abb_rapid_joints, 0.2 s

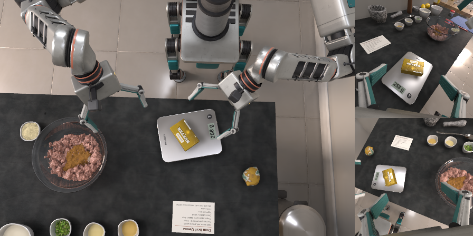R joints 104 52 -62 97 -129 118 -24, 642 -310 236, 38 23 -90, 50 -87 0, 144. L joints 83 20 -60 107 -146 88 0, 621 -61 150, 45 -59 -67, -80 -60 -1, 144. Torso joints 207. Camera 779 -134 992, -18 -2 -98, -4 100 -1
T_ROB_R: MoveAbsJ [104.3,52.4,-62.1,97.2,-129.3,117.6,-24.2], vmax, fine, tool0;
T_ROB_R: g_MoveTo 144.0;
T_ROB_L: MoveAbsJ [83.4,20.0,-60.3,107.2,-145.7,87.7,-0.2], vmax, fine, tool0;
T_ROB_L: g_MoveTo 143.6;
Set_torso [206.7];

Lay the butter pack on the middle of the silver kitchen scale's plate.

T_ROB_R: MoveAbsJ [104.4,52.4,-62.1,97.2,-129.4,117.7,-24.2], vmax, fine, tool0;
T_ROB_L: MoveAbsJ [84.4,20.4,-59.8,107.7,-144.8,88.6,-0.4], vmax, fine, tool0;
T_ROB_L: g_MoveTo 144.0;
